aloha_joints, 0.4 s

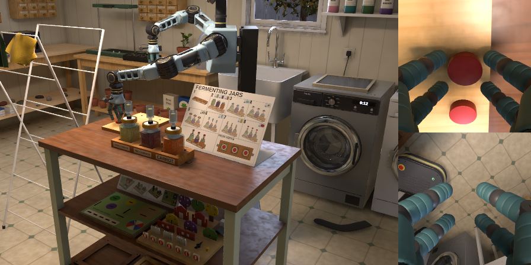R joints -49 132 44 104 -66 72 -72, 475 -252 230, 0 0 -100, 39 -92 0, 22, tips 19 -19 131, 19 19 131, -19 19 131, -19 -19 131. L joints 68 35 -80 60 -104 79 -10, 577 268 45, 0 0 -100, 82 -57 0, 34, tips 19 26 131, 19 -25 131, -19 -26 131, -19 25 131. Torso joints 751. Base. Camera 25 2218 678, 6 -94 -34, -100 -7 1
[1.187, 0.610, -1.398, 1.054, -1.817, 1.371, -0.171, 0.31, 0.019, 0.026, 0.131, 0.019, -0.025, 0.131, -0.019, -0.026, 0.131, -0.019, 0.025, 0.131, -0.851, 2.312, 0.760, 1.807, -1.157, 1.255, -1.251, 0.20, 0.019, -0.019, 0.131, 0.019, 0.019, 0.131, -0.019, 0.019, 0.131, -0.019, -0.019, 0.131, 0.751, 0.000, 0.000, 0.000]

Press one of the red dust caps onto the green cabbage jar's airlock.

[1.168, 0.600, -1.407, 1.037, -1.830, 1.342, -0.171, 0.21, 0.019, 0.020, 0.131, 0.019, -0.020, 0.131, -0.019, -0.020, 0.131, -0.019, 0.020, 0.131, -0.852, 2.313, 0.760, 1.807, -1.156, 1.255, -1.252, 0.20, 0.019, -0.020, 0.131, 0.019, 0.019, 0.131, -0.019, 0.019, 0.131, -0.019, -0.019, 0.131, 0.751, 0.000, 0.000, 0.000]
